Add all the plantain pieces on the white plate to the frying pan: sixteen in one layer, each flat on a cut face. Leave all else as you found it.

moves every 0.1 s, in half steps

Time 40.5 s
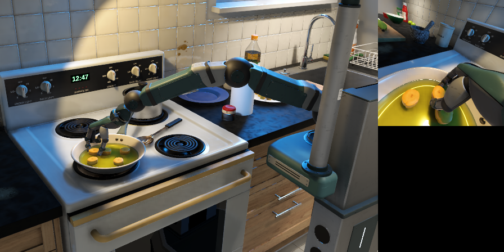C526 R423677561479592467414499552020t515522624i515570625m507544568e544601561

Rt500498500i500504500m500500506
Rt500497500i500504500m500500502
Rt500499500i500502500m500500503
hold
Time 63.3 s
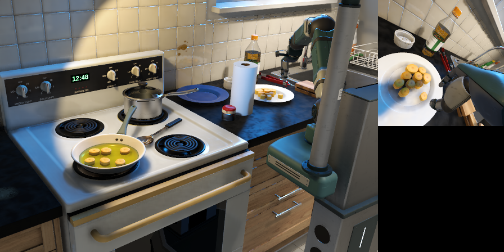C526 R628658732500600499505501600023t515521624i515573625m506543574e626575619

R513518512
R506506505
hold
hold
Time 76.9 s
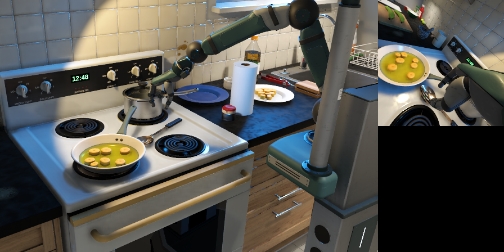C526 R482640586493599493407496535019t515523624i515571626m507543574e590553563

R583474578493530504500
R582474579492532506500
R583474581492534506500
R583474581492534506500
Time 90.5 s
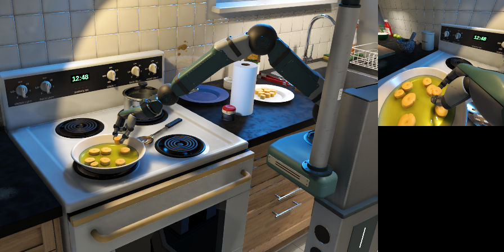C526 R444667563462582458426500567010t516529624i515563626m507544565e560574561

R491552486
R497546494
R499538499
R500526500
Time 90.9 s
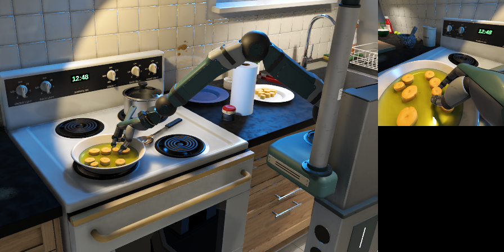C526 R444676562462582458426500567010t516529624i515563626m507544565e556579561

R501516501t500506499i501494499
R501508501t500502500i500498500
Rt500499500i500501500
R500500500t500497500i500503500
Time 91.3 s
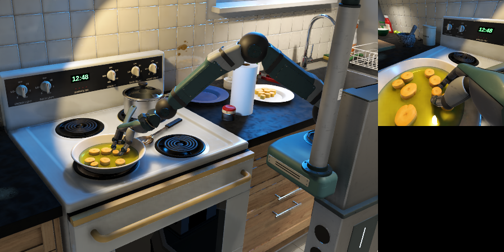C526 R444678562462582458426500567012t516527625i515565626m507544565e555581561

Rt500496500i500504500
hold
Rt500499500i500503500m500500502
Ri500501499m499501504
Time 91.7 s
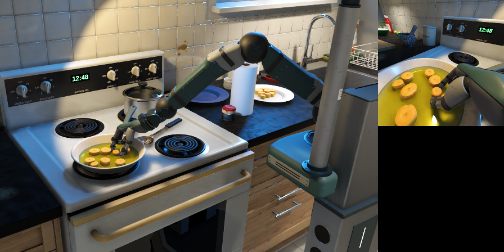C526 R444678562462582458426500567017t516525625i515569626m507544566e555580561

Rt499501500i500500499m499500504
Rm500501504
Rm500498505
hold
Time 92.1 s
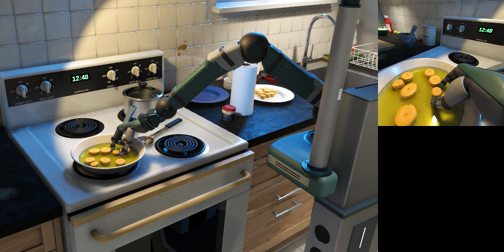C526 R444678562462582458426500567016t515525625i515569625m506544572e555580561

Rm500499504
hold
hold
R500488500
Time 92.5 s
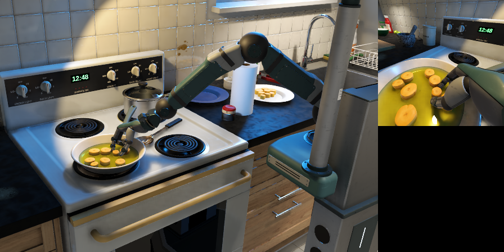C526 R444677562462582458426500567015t515525625i515569625m507543574e555580561

R501472501
R506450503
R513434509t500495500i500504500
R528424526500504500500
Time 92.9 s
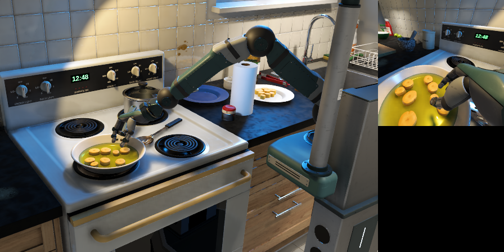C526 R445666564462582458426500567019t515523625i515571625m507543574e559575561

R547422544500508500500
R564432557500510500500
R574446564500512500500
R579458568501512499500
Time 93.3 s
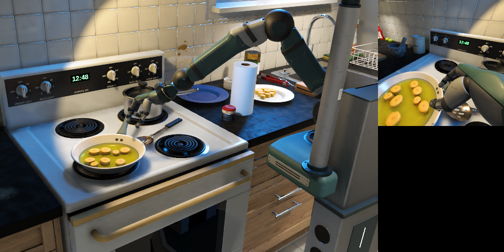C526 R459653576458582462432499573022t515521625i515573625m507543574e572563564

R580466569503512497500
R582468571506510497500
R582468571507510496500
R583466572508508494500
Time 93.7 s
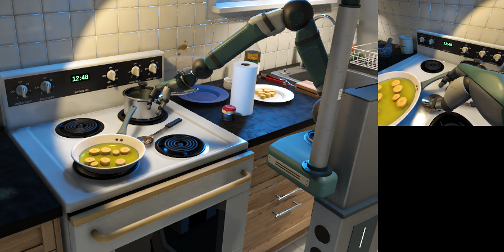C526 R476646591457584468438498578022t515520625i515573625m507543574e587555566

R583464572510508493500
R582464571510508493500
R583466572508508491500
R582468574510508490500
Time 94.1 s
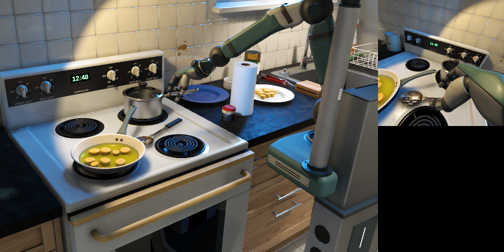C526 R494639605460588477443495582022t515520625i515573625m507543574e601549565

R583470575510508490500
R583472578511508488500
R582474579511508488500
R582480579511508488500
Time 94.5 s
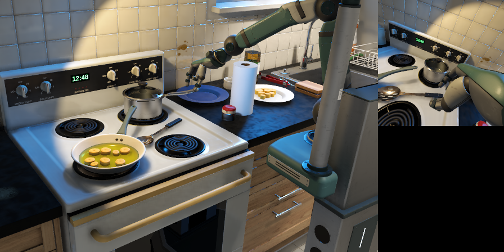C526 R511633621465593486447493585022t515520625i515573625m507543574e611547563

R582484582509508487500
R584486583511508485500
R582486585511508485500
R581488584509508484500
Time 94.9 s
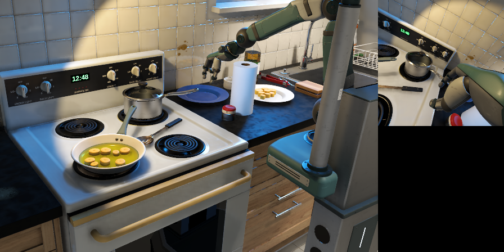C526 R528630637474596494452492587022t515520625i515573625m507543574e616546562

R582486585508508483500
R585482582507508484500
R586476580508508486500
R586468575507508484500
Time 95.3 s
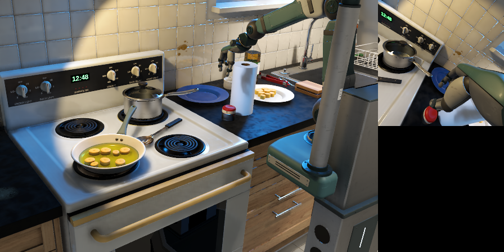C526 R545626653484599500456493589022t515520625i515573625m507543574e618546562

R586460572505508486500
R586452569505508486500
R586446564504508487500
R584442559504508487500
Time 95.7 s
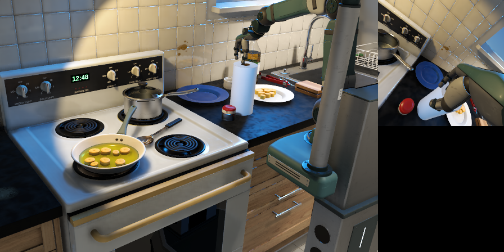C526 R562616666493600503460494592022t515520625i515573625m507543574e619546563

R584440557502508489500
R584440557501508487500
R584440557500508489500
R586446561501508490500
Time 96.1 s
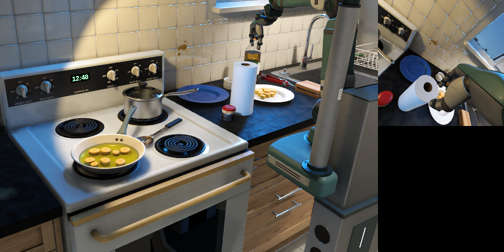C526 R579603678501600504465497594022t515520625i515573625m507543574e620546565

R586456566501508490500
R583476572501508490500
R579498579500508492500
R569528584500506492500
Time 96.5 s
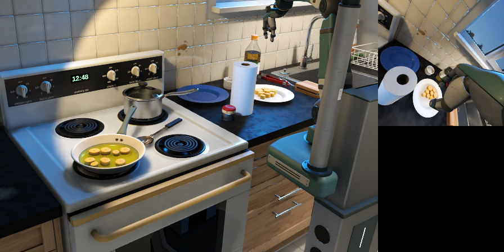C526 R595599693508600503471499596022t515520625i515573625m507543574e619548576

R557552583500504494500
R542572578501504496500
R531582573500504497500
R522590567
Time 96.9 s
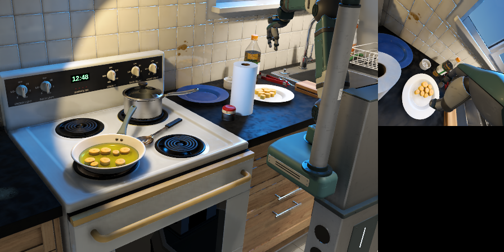C526 R603615709511599502474501596022t515520625i515573625m507543574e619554592

R518594566501502499500
R513596562
R511596559503502500500
R509598558501502501500
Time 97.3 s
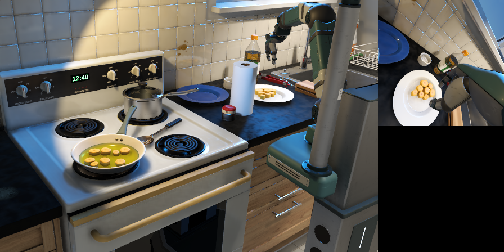C526 R606635722512599502475501597022t515520625i515573625m507543574e619563606

R508596556501502501500
R506590552501502501500
R504582545
R505566535
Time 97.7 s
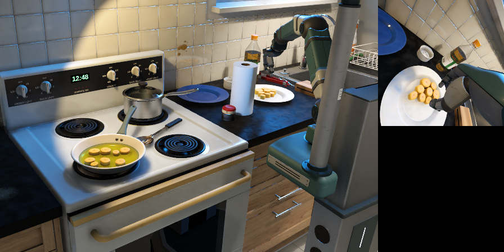C526 R608653733512599502477501597022t515520625i515573625m507543574e618574619

R507552528500502500500
R505534518
R505520513
R502506507503500500500
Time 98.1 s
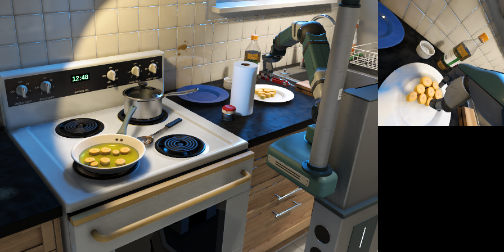C526 R609660737512599501477501597022t515520625i515573625m507543574e619581624

hold
R500500500
hold
hold
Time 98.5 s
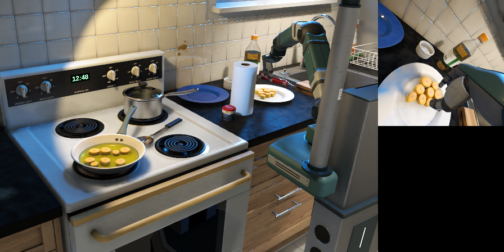C526 R609660737512599502477500597022t515520625i515573625m507543574e619581624

hold
R500502500500496497500
R501506499501492496500
R501514499503488491500
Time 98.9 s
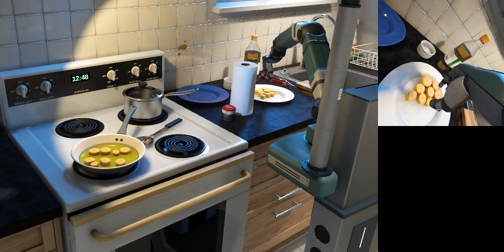C526 R609661737514599503474500597022t515520625i515573625m507543574e618581624

R501522499505484488500
R503538500507480484500
R503552500507478484500
R501562499504484487500
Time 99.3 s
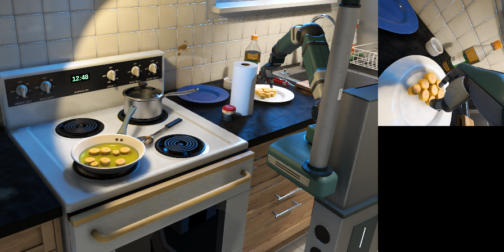C526 R610670737524597510460500592022t515520625i515573625m507543574e618582625

R501562499
R500552500501498499500
R500542500
R499530499
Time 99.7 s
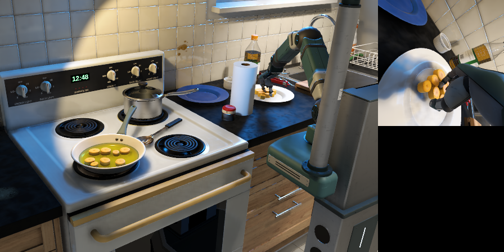C526 R610680737525596511459500591022t515520625i515572625m507543574e618587628

R500520500
hold
hold
R500500500t500508500i500495500
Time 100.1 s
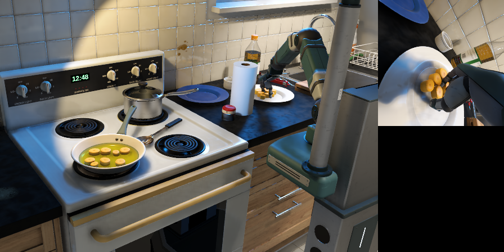C526 R610681737525596511459500591022t515521625i515572625m507543574e618588629

hold
Rt500507500i500495500
hold
Rt500504499i500496499m500500499
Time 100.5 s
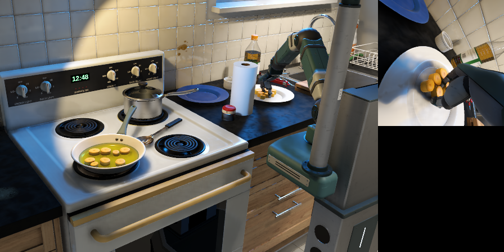C526 R610682737525596511459500591014t515527625i515569626m507543574e618588629

Rt501507498i501493498m500500497
hold
Rt500508498i501492499m500500497
Rm500500497
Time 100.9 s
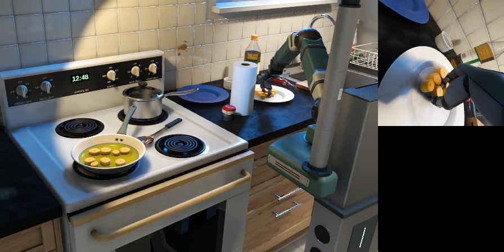C526 R610682737525596511459500591013t515528625i515568626m507543571e618588629

Rm500500497
Rm500500497
R500498500
R500490500m500500497
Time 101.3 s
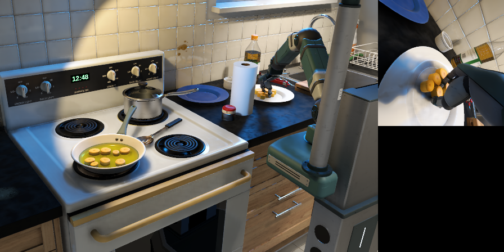C526 R610681737525596511459500591013t515528625i515568626m507543568e618588629

R500478500
R501460490
R503444479m500501498
R511434456
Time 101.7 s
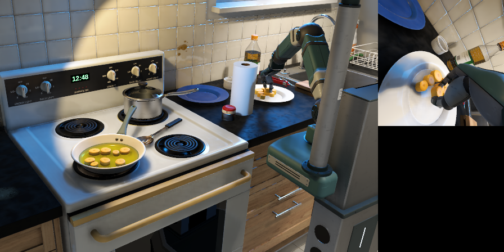C526 R610672734525596512459500591013t515528625i515568626m507544565e618583625

R522432433499502499500
R530438415499504499500
R536444408499506501500
R538450404499506501500
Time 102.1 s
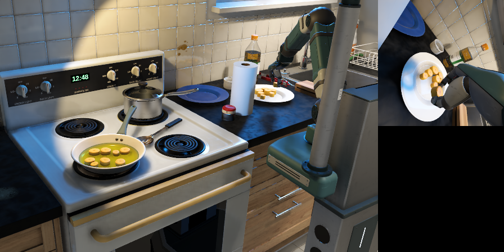C526 R617659716525596511462499592014t515528625i515568626m507545564e621566611

R536452403497506500500
R533454403497506500500
R532456401499506499500
R530460397499506499500
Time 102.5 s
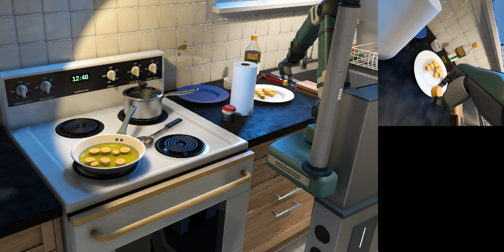C526 R623650695526596510465499594014t515528625i515568626m507545564e623554591

R525462394
R513462395
R503464394
R481470397497496500500
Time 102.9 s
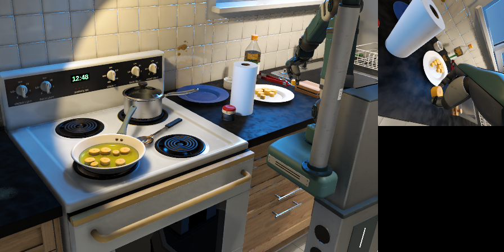C526 R625642673526596510466500594014t515528625i515568626m507545564e624547569

R458478401497490500500
R435486415497482500500
R417494428497476500500
R402500444499472501500
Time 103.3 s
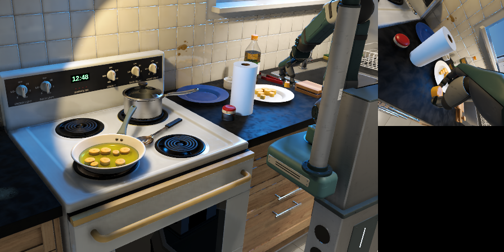C526 R611640656525596513453500588014t515528624i515568626m507545564e624546550

R394504453499470501500
R388508459499468501500
R385510462499466501500
R386512464499466501500
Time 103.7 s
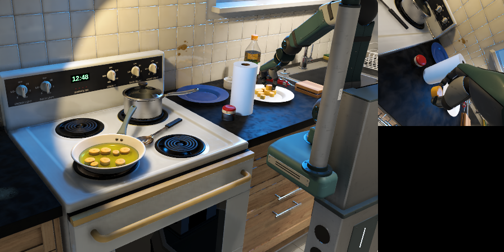C526 R589641648521596518434500575014t515528624i515568626m507545564e626546547

R384512463499466501500
R384512460499468501500
R385510453499468501500
R391508444500468503500t502507499
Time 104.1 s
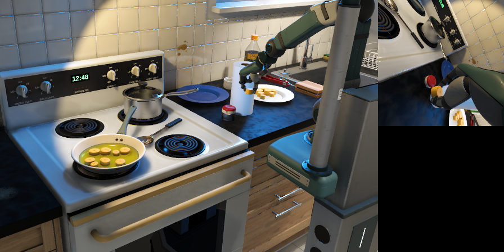C526 R567644640517596522419501558014t515528625i515568626m507545564e626546552

R393506439500468503500
R398504430499468501500
R403502426499468501500
R405500420499468501500
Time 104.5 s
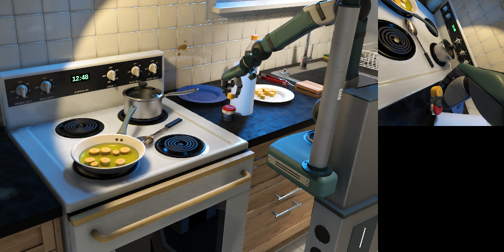C526 R547644627511596526408501538014t516527625i515568626m507545564e624546554

R409500415499468501500
R414500414499468501500
R413498411499470501500
R413498411499470501500t500507498
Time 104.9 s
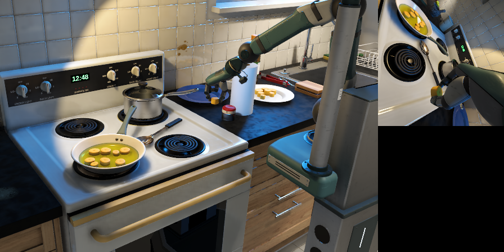C526 R530644610505596527401501517014t516527625i515568626m507545564e621546556

R412500413499470501500
R411502417499472501500
R409502418499474501500
R408502420499476501500
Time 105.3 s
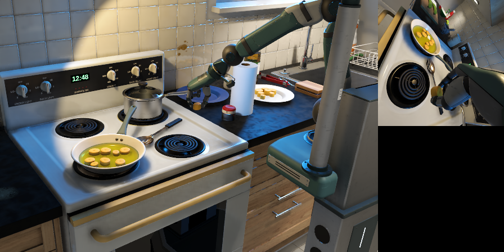C526 R512644595500596528400501498014t516527625i515568626m507545564e613546559

R408504423499478501500
R404506424499478501500
R403508426499480501500
R404508427499482501500
